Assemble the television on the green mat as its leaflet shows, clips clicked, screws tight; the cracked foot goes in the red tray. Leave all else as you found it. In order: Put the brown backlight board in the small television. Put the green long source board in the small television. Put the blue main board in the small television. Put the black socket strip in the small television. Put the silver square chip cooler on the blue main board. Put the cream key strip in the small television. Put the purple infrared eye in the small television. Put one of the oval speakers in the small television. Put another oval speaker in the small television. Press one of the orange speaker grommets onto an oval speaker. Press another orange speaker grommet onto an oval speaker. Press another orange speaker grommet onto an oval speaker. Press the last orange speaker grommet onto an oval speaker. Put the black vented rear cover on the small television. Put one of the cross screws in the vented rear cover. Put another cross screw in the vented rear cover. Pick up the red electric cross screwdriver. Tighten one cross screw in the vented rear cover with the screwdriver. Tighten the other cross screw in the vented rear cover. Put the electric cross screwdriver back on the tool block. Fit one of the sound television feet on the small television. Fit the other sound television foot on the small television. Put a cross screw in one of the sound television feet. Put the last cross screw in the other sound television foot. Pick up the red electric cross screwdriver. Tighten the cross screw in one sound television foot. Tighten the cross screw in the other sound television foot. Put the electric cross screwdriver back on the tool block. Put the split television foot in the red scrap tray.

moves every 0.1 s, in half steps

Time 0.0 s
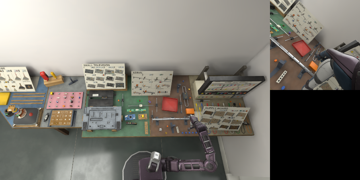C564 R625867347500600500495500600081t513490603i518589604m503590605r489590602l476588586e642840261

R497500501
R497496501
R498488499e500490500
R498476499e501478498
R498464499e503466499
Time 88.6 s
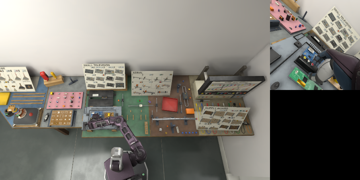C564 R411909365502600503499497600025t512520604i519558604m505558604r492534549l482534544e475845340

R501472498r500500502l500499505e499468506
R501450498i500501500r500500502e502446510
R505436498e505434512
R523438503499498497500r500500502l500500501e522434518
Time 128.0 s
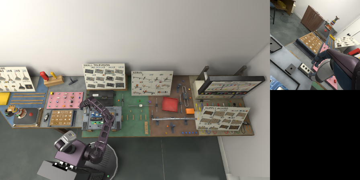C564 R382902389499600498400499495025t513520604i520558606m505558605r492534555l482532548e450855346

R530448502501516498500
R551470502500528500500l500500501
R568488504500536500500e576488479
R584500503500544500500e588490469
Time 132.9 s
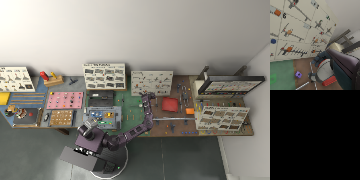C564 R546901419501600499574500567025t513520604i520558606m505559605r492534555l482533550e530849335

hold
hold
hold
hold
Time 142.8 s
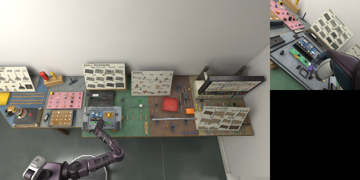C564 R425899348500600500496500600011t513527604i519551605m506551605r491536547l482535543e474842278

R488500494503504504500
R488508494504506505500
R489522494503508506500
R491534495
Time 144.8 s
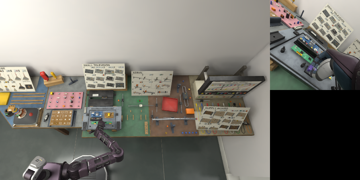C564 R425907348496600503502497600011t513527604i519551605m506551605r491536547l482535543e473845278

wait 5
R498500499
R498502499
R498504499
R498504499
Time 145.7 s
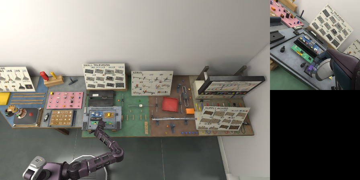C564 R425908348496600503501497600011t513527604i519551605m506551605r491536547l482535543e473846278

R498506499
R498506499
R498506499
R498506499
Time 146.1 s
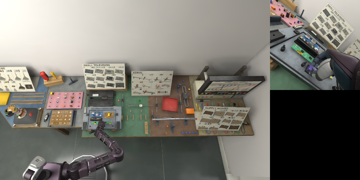C564 R425909348496600503501497600011t513527604i519551605m506551605r491536547l482535543e473846278

R498508499
R498508499
R498506499
R498506499
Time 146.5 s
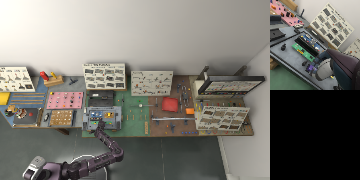C564 R425910348496600503501497600011t513528604i519551605m506551605r491536547l482535543e473847278

R498508499i499490496m499493497
R498510499
R498512499
R498514499t503519493i499489496m499492497
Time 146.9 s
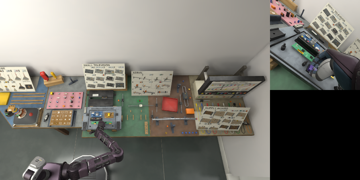C564 R425911348496600504501496600011t513527604i520550605m505551604r491536547l482535543e472847278

R499516497t503520493
R499500502500500500500
R498500499m500493498
hold
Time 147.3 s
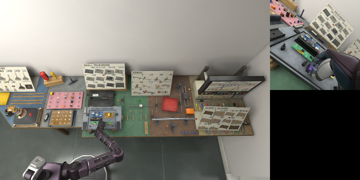C564 R425910348496600504501496600011t513527604i521550605m505551605r491536547l482535543e473847278

hold
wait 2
R498502499499500502500t502515495i498492497m500494497
Rt501505498i499497499m500498499
Rt500499500i500501500m500501500
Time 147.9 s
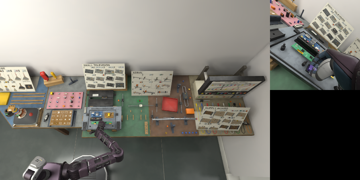C564 R425910348496600504502496600012t513527604i521551605m505552605r491536547l482535543e473847278

R496502498t500497500i500503500m500503500
Rt500496500i500504500m500504500
hold
Rt500498500m500503500
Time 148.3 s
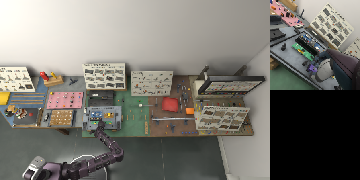C564 R425911348495600504502496600019t513523604i521554605m505554605r491536547l482535543e473847278

hold
R500498500m500503501
R500488500
R497474501m499503501
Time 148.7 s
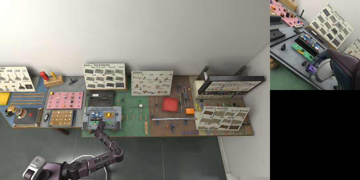C564 R425910348496600504502496600021t513522604i521555605m505556605r491536547l482535543e473847278

R497452501i500501500m500501500r500500501l500500501
R495436502i499501500r500499503l500499503
R480436503498492499500i499501500m501499500r500498506
R461450505498484499500i499501500l501498504
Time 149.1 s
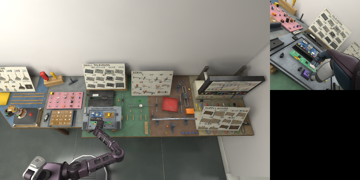C564 R423898349496600503499497600022t513522604i520556605m505557605r491534551l481534545e474843277

R436474510498474499500r500500503l500500503
R419492512501468498500r500500502
R397504516501460498500l500500501
R379508516501452498500r500500502l501500501e451526572
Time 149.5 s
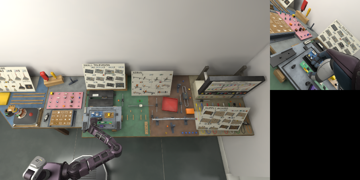C564 R409897351496600502480497598022t513522604i520557605m505557605r491534553l481534548e469846286

R368508519501448498500e441524580
R368506519501446498500r500500502l500500501e434520579
R368506519500446500500e428514578
R371508518500448500500
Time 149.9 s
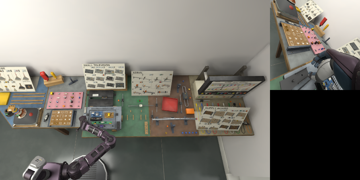C564 R384898355497600501447498585022t513522604i520557605m505557605r491534555l482533549e457850302

R369508518500448500500
R369508518501448498500l501500501
R371506518501448498500
R369506518501448498500
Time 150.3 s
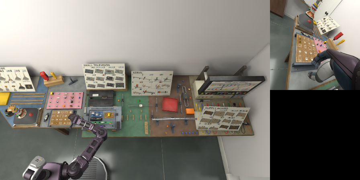C564 R356900359498600499418499557022t513522604i520557605m505557605r491534556l482533550e438852315

R369506518500448500500l500499500
R372506517500448500500
R383506516501452498500
R399504513503458499500
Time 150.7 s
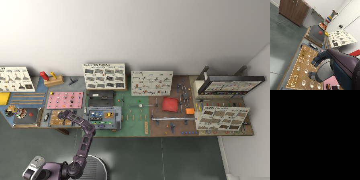C564 R333902363500600498404500527022t513522604i520557605m505557605r491534556l482533550e414852323

R426504509502470501500
R453502505502482501500
R477500501502492501500
hold
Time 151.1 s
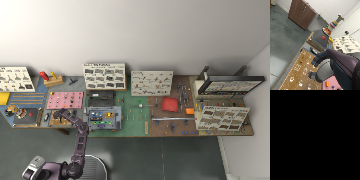C564 R324902365499600499401499516022t513522604i520557605m505557605r491534556l482533550e401853324

hold
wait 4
R500500496
hold
hold
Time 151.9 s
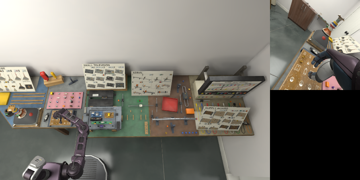C564 R324902364499600499401499516022t513522604i520557605m505557605r491534556l482533550e401853324

hold
R500498500 B500501500
B502508500
B505521499
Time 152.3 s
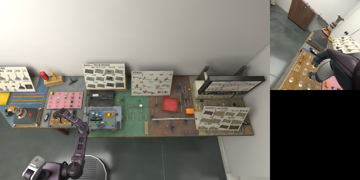C564 R323902365499600499401499516022t513522604i520557605m505557605r491534556l482533550e400853324

B508535498
B511547498
B513555498
B514559498
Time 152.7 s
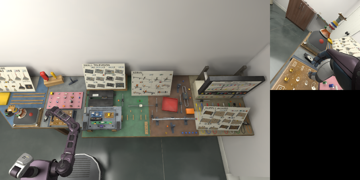C564 R302902369499600499401499517022t513522604i520557605m505557605r491534556l482533550e382853328

B513557498
B512551498
B509542498
B507530499
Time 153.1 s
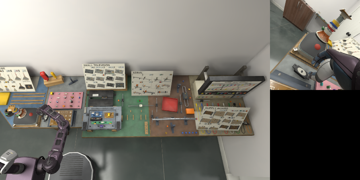C564 R282902374499600499401500517022t513522604i520557605m505557605r491534556l482533550e361853332

B503515499
hold
R508498497500500500500
hold
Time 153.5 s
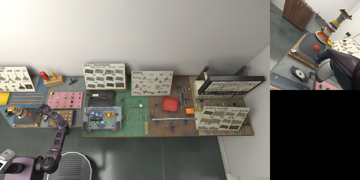C564 R281902374499600499402499517022t513522604i520557605m505557605r491534556l482533550e357853333

hold
hold
hold
hold
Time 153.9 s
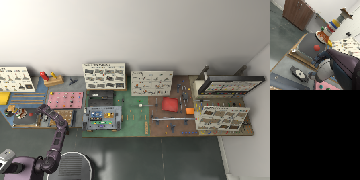C564 R281902374500600499402500517022t513522604i520557605m505557605r491534556l482533550e357853333

hold
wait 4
R499500497t500498500i500502500m500502500
R499508497t500490500i500510500m500510500
R497518496
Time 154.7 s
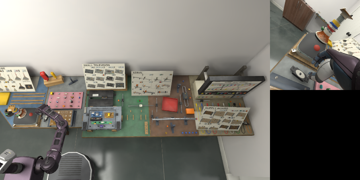C564 R281902374499600499402500517024t513521604i520558605m505558605r491534556l482533550e357853333

R496536498
R495556497
R495574497503500499500
R496582495
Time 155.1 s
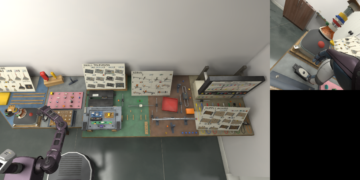C564 R280913374500600499401500517041t513513604i520567605m505566605r491534556l482533550e354858331

R496576495
R497562496
R497542496
R499528497
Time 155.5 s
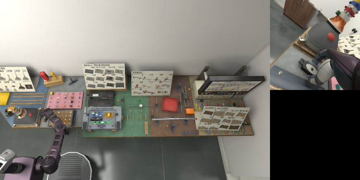C564 R280926373500600500401500517041t513512604i520567605m505566605r491534556l482533550e349865327

hold
hold
hold
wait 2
Rt500512501i500488500m500488500
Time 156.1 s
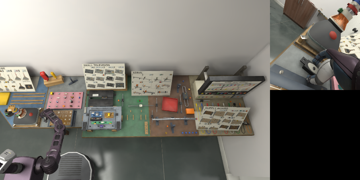C564 R280927373500600500401500517041t513512604i520567605m505566605r491534556l482533550e348865327

hold
Rt500502500i500499500m500499500
Rt500508498i499497499m500497498r500500499l500500499
Rt501514496i499494498m499494497r500500497l501500498
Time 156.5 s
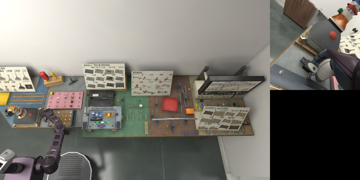C564 R280927373500600500401500517026t513520605i520559605m506559605r491534556l482533550e348865327

Rt501518495i499490498m499490497
Rl501501498
Rr500500498l501500498
R498494499m500493498r500500498
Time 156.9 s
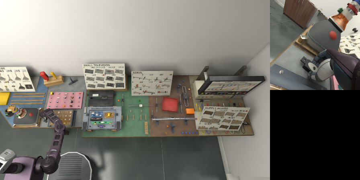C564 R280927373500600500402500517021t513523604i520557605m505557605r491534552l483533547e348865327

R499484497r500500498l500500498
R501460498r500500498l500500498
R501436498e530464520
R505414498500502500500r500500498l500501498
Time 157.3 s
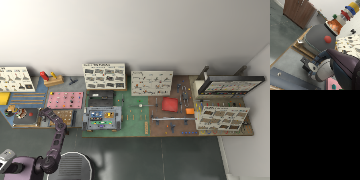C564 R280919374500600500402500517021t513523604i520557605m505557605r492533550l482533545e352862329

R516404495500506500500
R533412492500510500500
R551432488500516500500r500501498l500501499
R564456486498520499500
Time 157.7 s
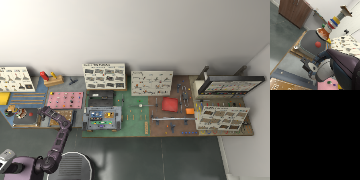C564 R287903372500600501403500525021t513523604i520557605m505557605r492534548l482534543e364854332

R572472483498522499500
R576484483498524499500
R582490482500526500500
R592494480500530500500r500501500
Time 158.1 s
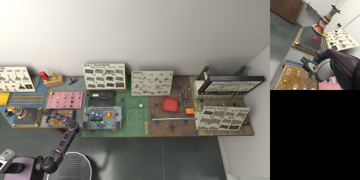C564 R300901369500600500408500539021t513523604i520557605m505557605r492534548l482535543e380852329

R607496477500534500500e602490461
R618496476498536499500
R622496473498536499500
R622496473498538499500
